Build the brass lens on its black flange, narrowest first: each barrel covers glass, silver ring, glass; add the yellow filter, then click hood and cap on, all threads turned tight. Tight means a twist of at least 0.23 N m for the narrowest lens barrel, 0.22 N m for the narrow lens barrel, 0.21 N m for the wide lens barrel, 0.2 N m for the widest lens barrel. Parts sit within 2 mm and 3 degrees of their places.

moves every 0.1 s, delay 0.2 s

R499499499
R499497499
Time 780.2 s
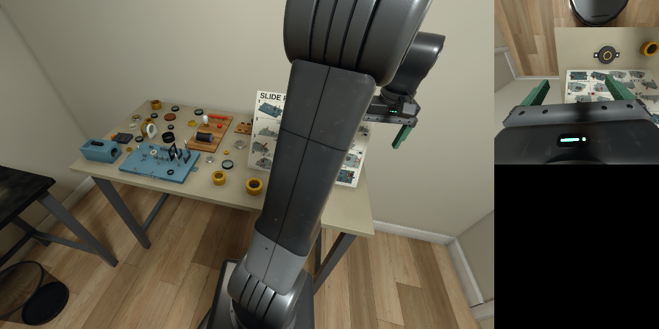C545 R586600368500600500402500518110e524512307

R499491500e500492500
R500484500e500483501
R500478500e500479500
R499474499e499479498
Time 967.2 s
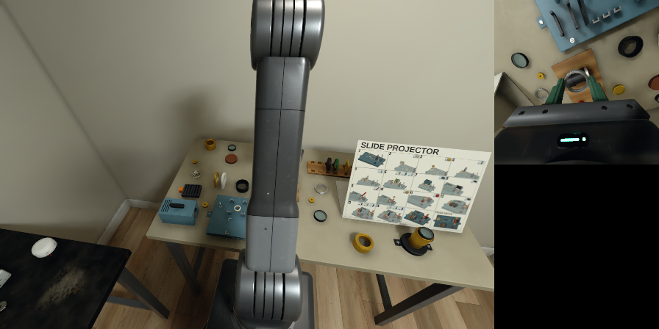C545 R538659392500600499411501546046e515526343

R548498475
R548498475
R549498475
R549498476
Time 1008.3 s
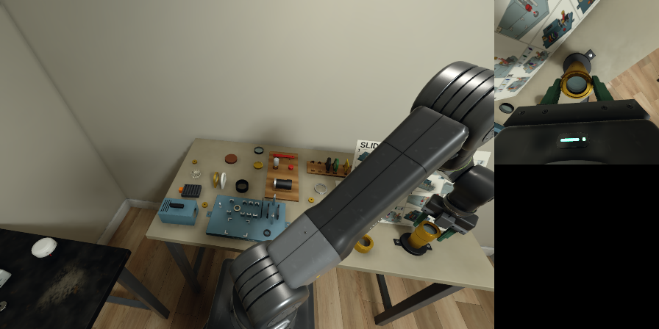C545 R645667338499600501565501424059e580544323

hold
R499501499500499500510
R499501499500496500508
R499500499500483500500
R499500499500468500500
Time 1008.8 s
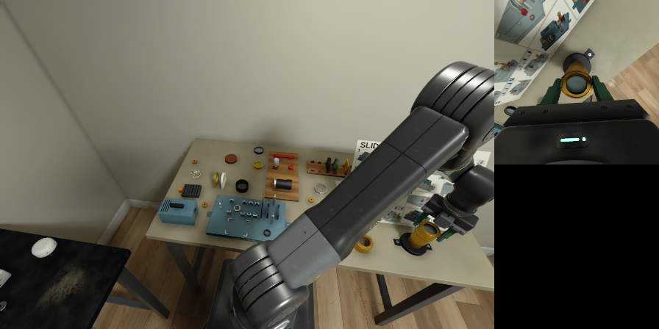C545 R645667339499600501563501423059e580544323

R499499500500457499500
R499499500500451499500
R499499499500448500500
R499499499500447500500
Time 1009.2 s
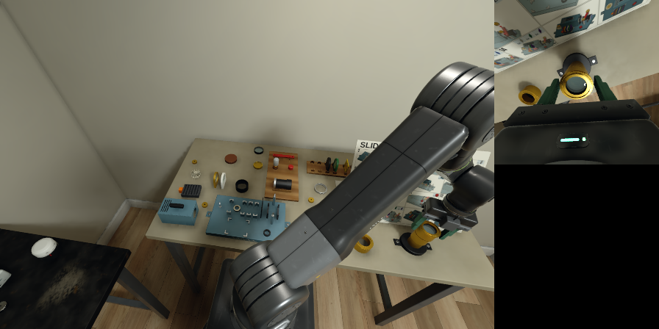C545 R645667338499600501594501465067e580544323

R499499499500447500500
R499499500500447500500
R499499500500448500500
R499499499500448500500
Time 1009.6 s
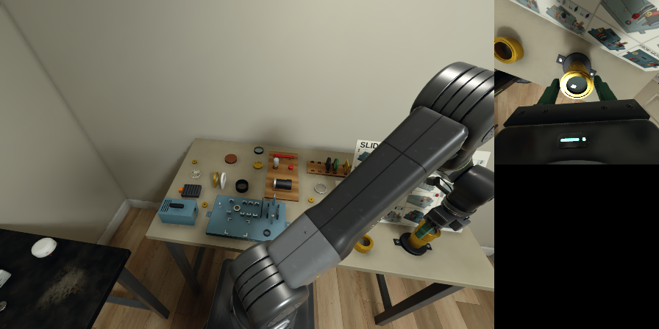C545 R645667338499600500590501544067e580544323

R499499499500447500500
R499499499500447500500
R499499500500448500500
R499499500500448500500
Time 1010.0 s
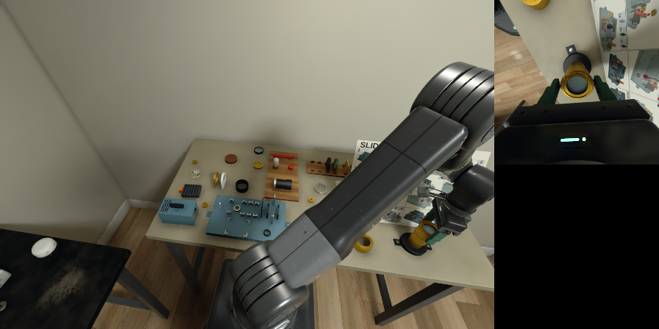C545 R645667338499600499530501596067e580544323

R499499500500447500500
R499499499500447500500
R499499499500448499500
R499499499500448499500
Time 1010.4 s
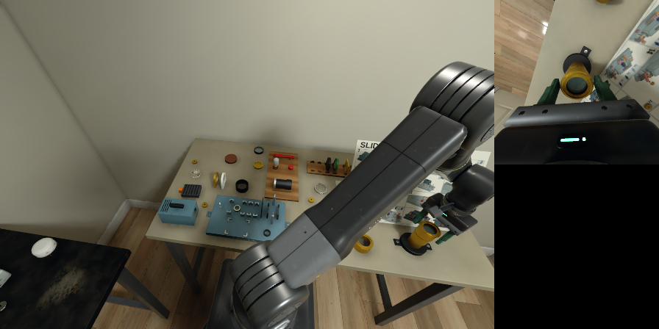C545 R645667338500600499451501587067e580544323

R499499500500447500500
R499500500500447500500
R499500499500447500500
R499499499500448499500
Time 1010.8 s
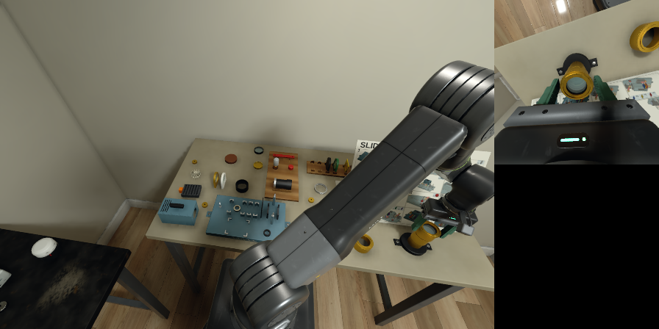C545 R645667338500600500403501524067e580544323

R499499500500448499500
R499499500500447500500
R499499500500447500500
R499499499500448500500
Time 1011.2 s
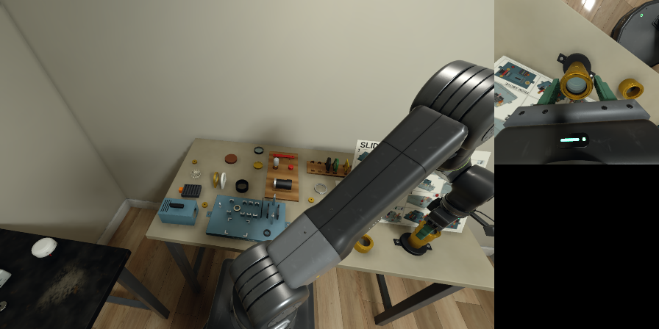C545 R645667338501600500416501446067e579543323

R499499499500448499500
R499499500500449499500
R498499500500454500500
R499499500500463500460
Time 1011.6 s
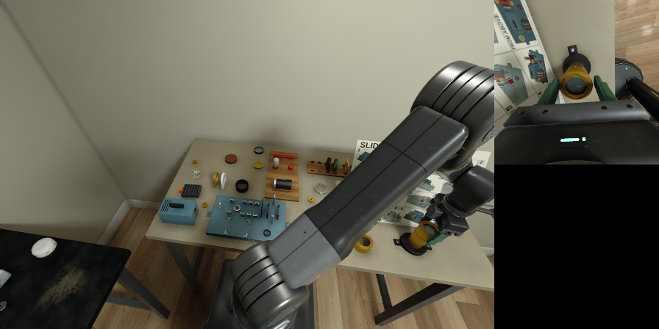C545 R645667338501600501480501402067e580543323

R499499499500478500460
R499499499500495500460
R499500499500515500460
R499500499500531500490
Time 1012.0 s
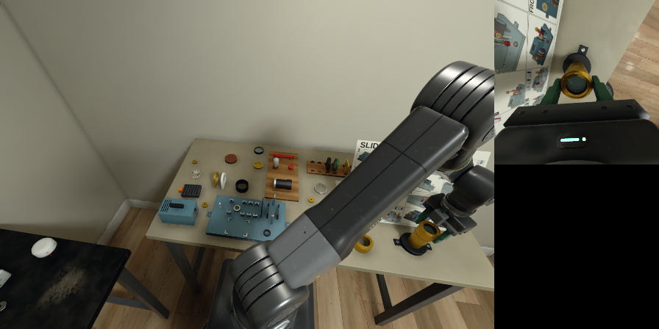C545 R645667338500600501525501403058e580544323

R499500499500543500490
R499500499500550500490
R499499499500552500500
R499499499500553500500
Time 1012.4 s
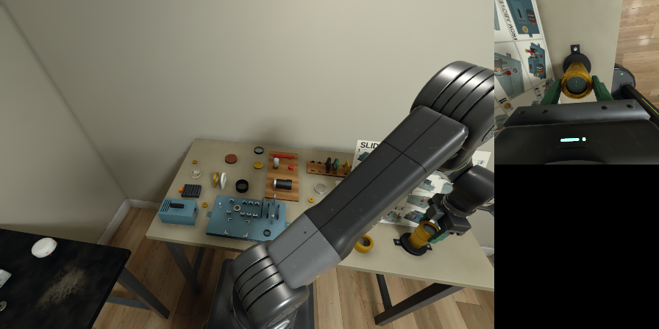C545 R645667338500600501474501403058e580544323

R499499499500553500500
R499499498500552500500
R499499498500552500500
R499499498500553500500
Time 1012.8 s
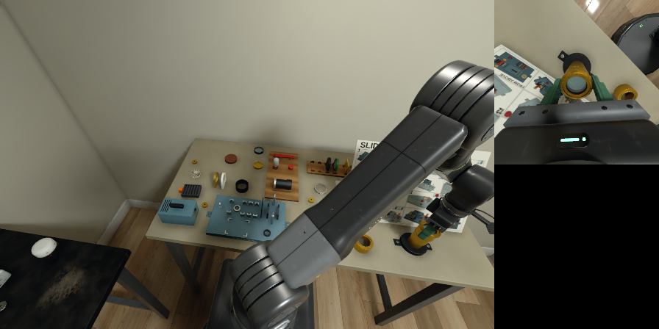C545 R645667338501600500412501452058e579543323

R499499498500553500500
R499499498500553500500
R499499498500553500500
R499499498500553500500
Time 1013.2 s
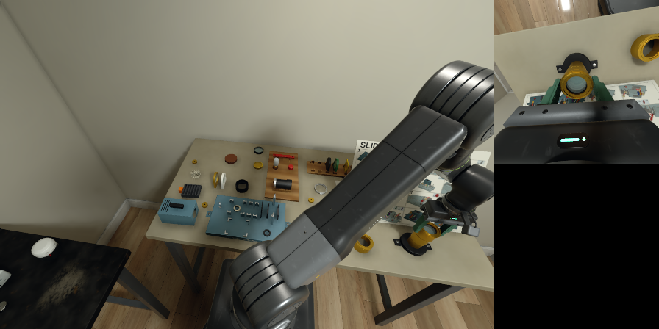C545 R645667338501600499405501531058e579544323

R498499498500553500500
R498499498500552500500
R498499498500552500500
R498499498500553500500
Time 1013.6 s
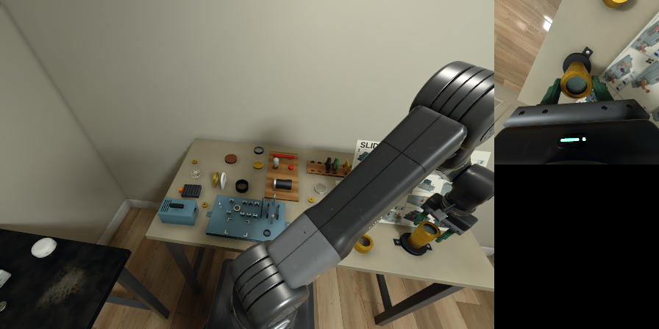C545 R645667338500600499458501591058e580544323

R498499499500553500500
R498499499500553500500
R498499499500553500500
R498499499500553500500
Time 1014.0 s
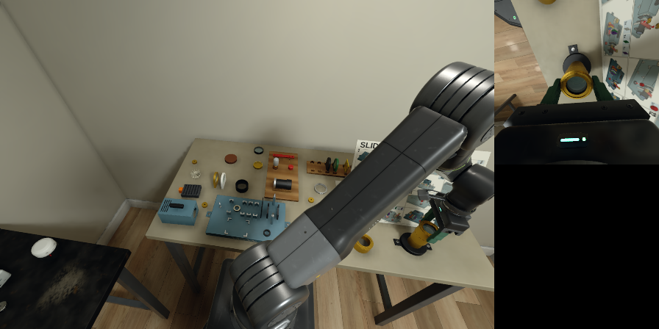C545 R645667338499600499536501593058e580544323

R498499499500553500500
R498499499500553500500
R499499499500553500500
R499499499500553500500
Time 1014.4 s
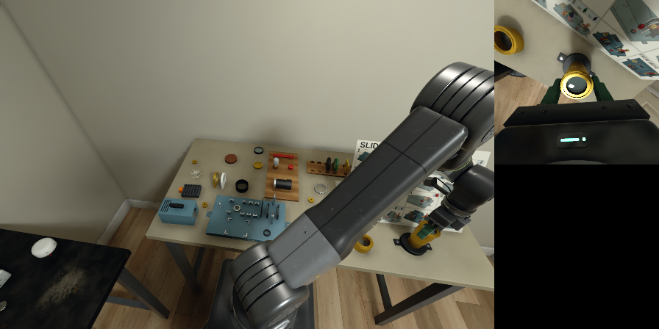C545 R645667338499600500593501537058e580544323

R499499499500552500500
R499499499500551500500
R499499499500546500500
R499499499500538500500
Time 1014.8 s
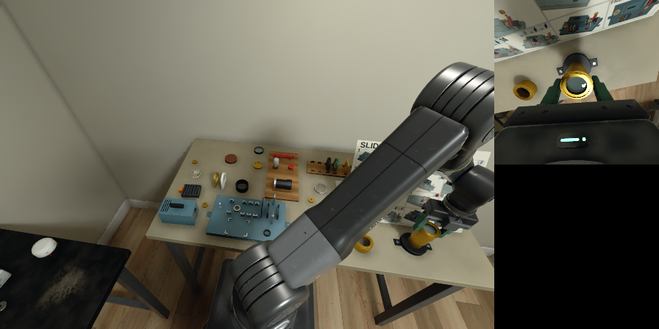C545 R645667338499600501591501458058e580544323

R499499499500522500500
hold
R499499499500501500500
hold
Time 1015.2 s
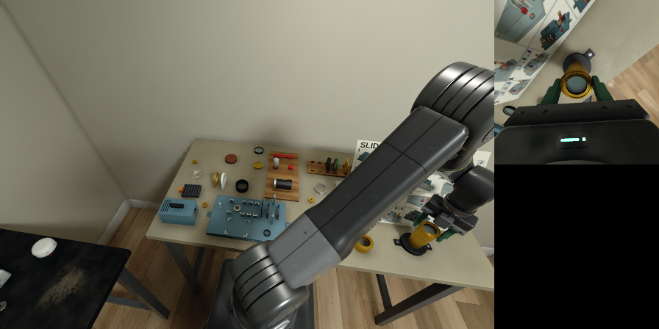C545 R645667338499600501563501422058e580544323

R499499499500500500510
R499499499500500500509
R499499499500497500500
R499499499500483500500
R499499499500469500500
R499499500500458500500
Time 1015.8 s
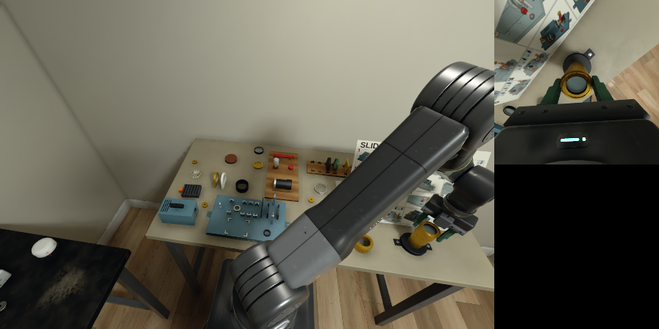C545 R645667338499600501564501424067e580544323

R499499500500451500500
R499499500500448500500
R498499499500447500500
R498499499500447500500
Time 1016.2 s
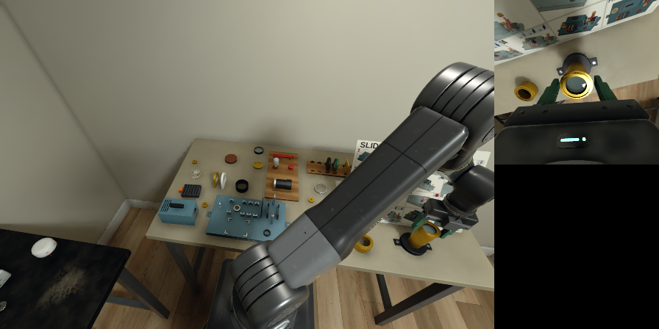C545 R645667338499600500597501474067e580544323

R499499499501447500500
R499499500501447500500
R499499499500448500500
R499499499500448499500
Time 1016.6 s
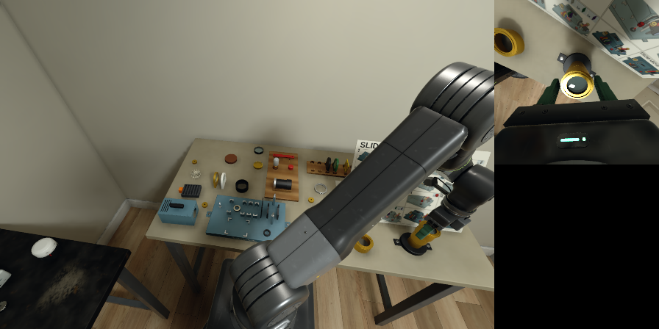C545 R645667338499600500585501553067e580544323

R499499500500447500500
R499499500500447500500
R499500499500448500500
R499499499500448500500
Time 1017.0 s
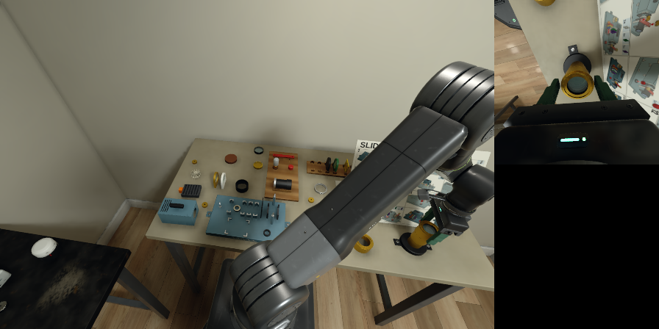C545 R645667338499600499520501598067e580544323

R499499500500447499500
R499499500500447499500
R499499499500448500500
R500499499500448500500
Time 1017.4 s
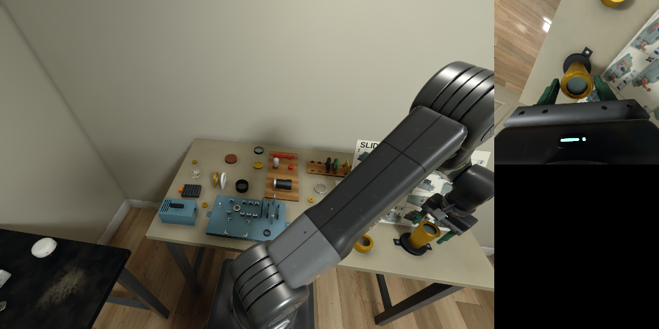C545 R645667338500600499443501582067e580544323

R500499499500447499500
R499499500500447499500
R498499500499448500500
R499500500499448500500
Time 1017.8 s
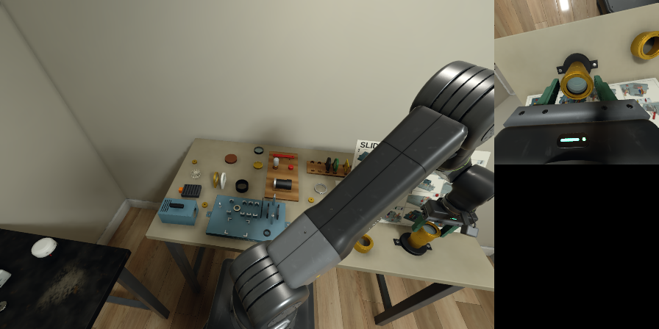C545 R645667338501600500401501514067e579544323

R499500500500447500500
R499499499500447500500
R499499499500448500500
R499499500500448500500
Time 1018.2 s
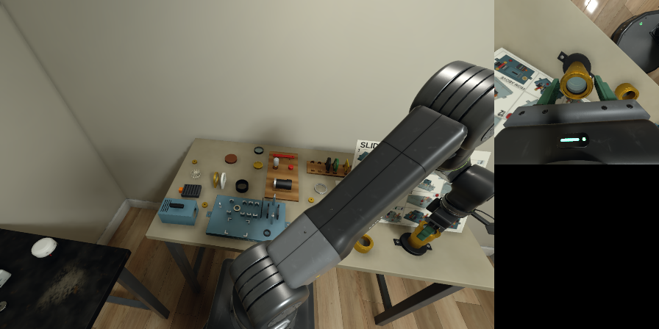C545 R645667338501600500421501438067e580544323

R499499500500448500500
R499499499501454500500
R499499499501463500460
R499499500500479499460
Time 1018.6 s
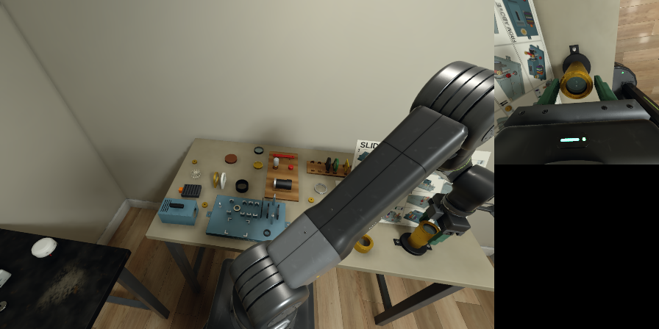C545 R645667338500600500490500400067e580544323

R499499500500495499460
R499499499500514500460
R499499499500531500490
R499499499500543500490
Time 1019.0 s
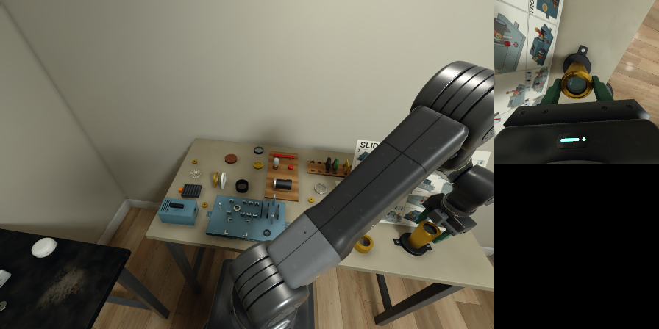C545 R645667338500600501525501403059e580544323

R499499499500550500490
R499499499500553500500
R499499499500553500500
R499499499500552500500
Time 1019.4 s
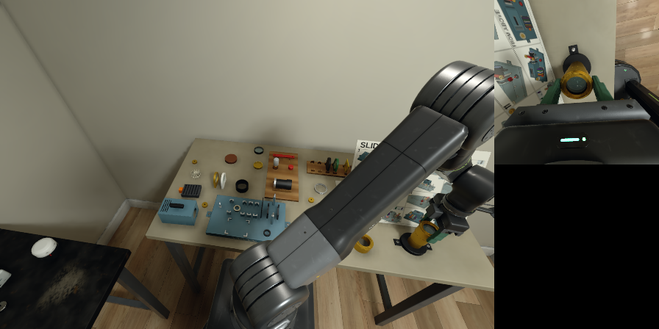C545 R645667338501600501464501407059e580544323

R499499499500552500500
R499499499500553500500
R499499499500553500500
R499499499500553500500
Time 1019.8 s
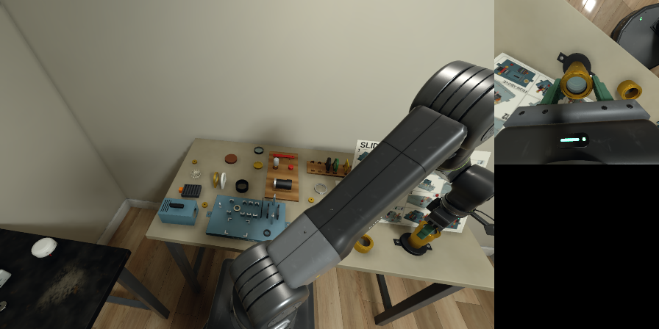C545 R645667338501600500408501461059e579544323

R499499499500553500500
R499499498500553500500
R499499498500553499500
R499499499500552499500
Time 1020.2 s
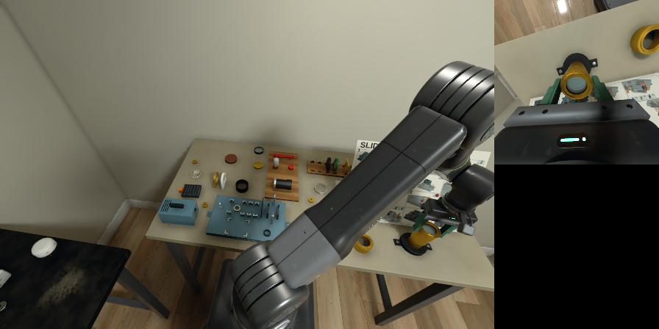C545 R645667338500600499409501541059e580544323

R499499499500552500500
R499499499500553500500
R498499499500553500500
R498499499500553500500
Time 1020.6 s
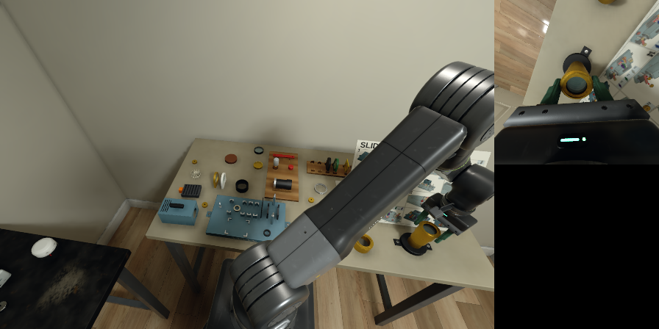C545 R645667338500600499467501594059e580544323

R499499499500553500500
R499499499500553500500
R498499499500553500500
R499499499500553500500
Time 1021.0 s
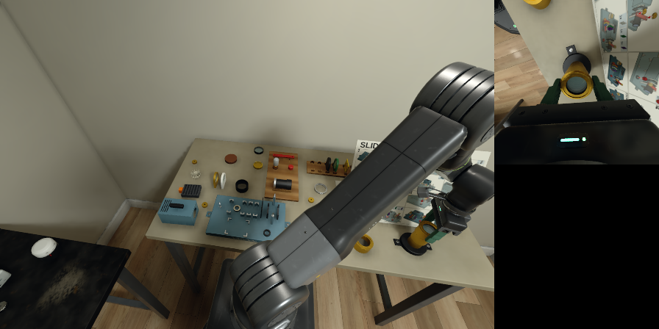C545 R645667338499600499546501589059e580544323

R499499499500553500500
R499498499500552500500
R499498499500552500500
R499498499500553500500
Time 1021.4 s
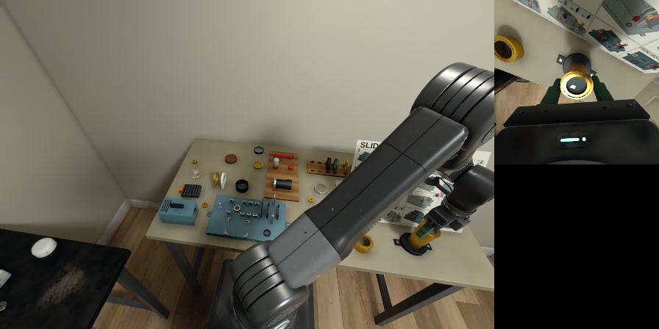C545 R645667338499600500596501527059e580544323

R499498499500552500500
R499498499500546500500
R499498499500537500500
R499498499500522500500
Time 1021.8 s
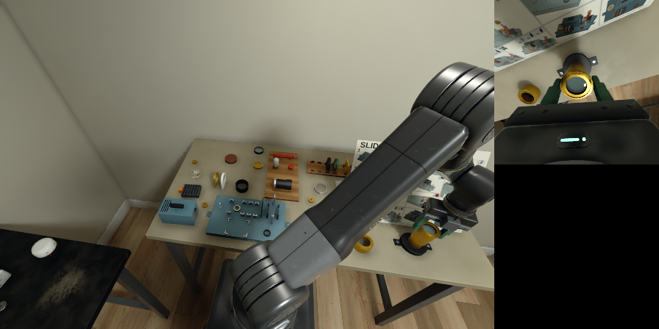C545 R645667338499600501586501449059e580544323

hold
hold
hold
R499498499500500500510
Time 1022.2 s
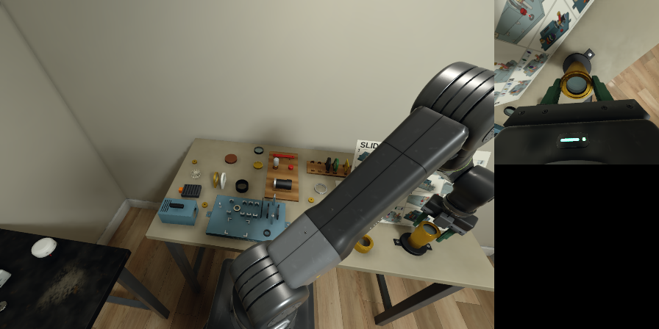C545 R645667338499600501563501422059e580544323

R499498499500497500508
R499498499500483500500
R499499499500468500500
R498500499500457500500
R498500500500451500500
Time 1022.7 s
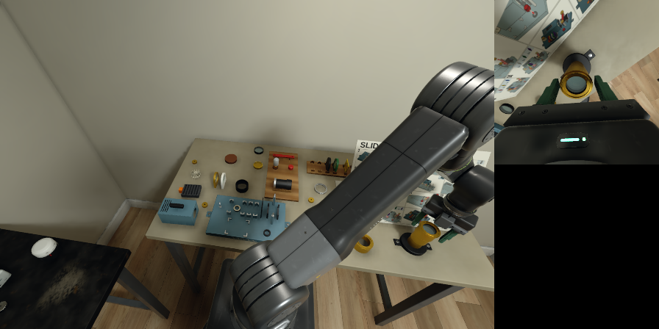C545 R645667338499600501571501430069e580544323

R499499500500449500500
R499499499500448500500
R499499499500447500500
R499499499500447500500
